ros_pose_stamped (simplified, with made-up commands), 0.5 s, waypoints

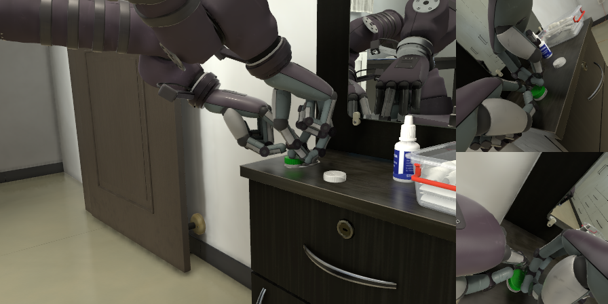R 672 -424 641, 4 0 -100, 85 -52 4, 0, tips 11 48 132, 19 33 129, 6 54 138, -9 36 58, -23 35 51. L 690 -347 608, 10 -25 -96, -38 88 -27, 0, tips 35 -88 105, 28 -127 137, 5 -31 67, -9 -29 61, -21 -31 56. Camera 92 -680 789, 81 54 -21, 55 -84 -4
right_pose: {position: {x: 0.6723, y: -0.4238, z: 0.6409}, orientation: {x: 0.872, y: 0.489, z: 0.020, w: 0.011}}
right_gripper: {position: 0.0000}
right_thumb: {thumb_x: 0.0106, thumb_y: 0.0484, thumb_z: 0.1321}
right_index: {index_x: 0.0193, index_y: 0.0332, index_z: 0.1285}
right_middle: {middle_x: 0.0059, middle_y: 0.0537, middle_z: 0.1383}
right_ring: {ring_x: -0.0089, ring_y: 0.0363, ring_z: 0.0578}
right_little: {little_x: -0.0227, little_y: 0.0354, little_z: 0.0514}
left_pose: {position: {x: 0.6896, y: -0.3468, z: 0.6085}, orientation: {x: -0.200, y: 0.970, z: -0.134, w: 0.022}}
left_gripper: {position: 0.0000}
left_thumb: {thumb_x: 0.0350, thumb_y: -0.0883, thumb_z: 0.1055}
left_index: {index_x: 0.0279, index_y: -0.1272, index_z: 0.1365}
left_middle: {middle_x: 0.0054, middle_y: -0.0313, middle_z: 0.0673}
left_ring: {ring_x: -0.0091, ring_y: -0.0291, ring_z: 0.0611}
left_little: {little_x: -0.0211, little_y: -0.0309, little_z: 0.0558}

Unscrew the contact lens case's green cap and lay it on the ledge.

right_pose: {position: {x: 0.6722, y: -0.4254, z: 0.6427}, orientation: {x: 0.871, y: 0.490, z: 0.020, w: 0.009}}
right_thumb: {thumb_x: 0.0146, thumb_y: 0.0384, thumb_z: 0.1391}
right_index: {index_x: 0.0237, index_y: 0.0453, index_z: 0.1404}
right_middle: {middle_x: 0.0065, middle_y: 0.0470, middle_z: 0.1406}
right_ring: {ring_x: -0.0089, ring_y: 0.0323, ring_z: 0.0698}
right_little: {little_x: -0.0227, little_y: 0.0314, little_z: 0.0624}
left_pose: {position: {x: 0.6897, y: -0.3476, z: 0.6074}, orientation: {x: -0.202, y: 0.971, z: -0.130, w: 0.023}}
left_thumb: {thumb_x: 0.0349, thumb_y: -0.0883, thumb_z: 0.1062}
left_index: {index_x: 0.0283, index_y: -0.1066, index_z: 0.1435}
left_middle: {middle_x: 0.0054, middle_y: -0.0313, middle_z: 0.0672}
left_ring: {ring_x: -0.0092, ring_y: -0.0291, ring_z: 0.0610}
